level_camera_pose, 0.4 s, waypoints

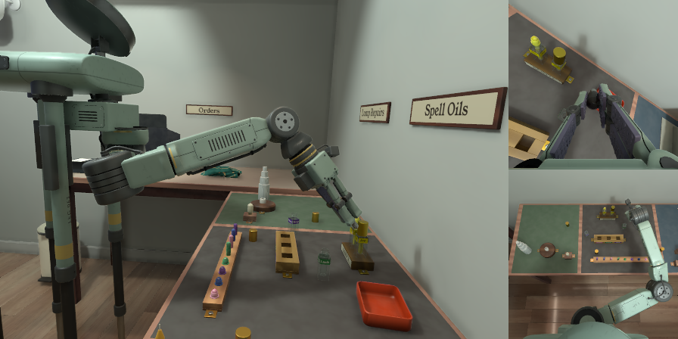R 213 207 657, 63 77 -9, 34 -38 -86, 18. Base. Camera 372, 1 17 99, 100 -4 0
R553552414563577491534462414018 B500500500

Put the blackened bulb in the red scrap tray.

R561558393564576490498489401010
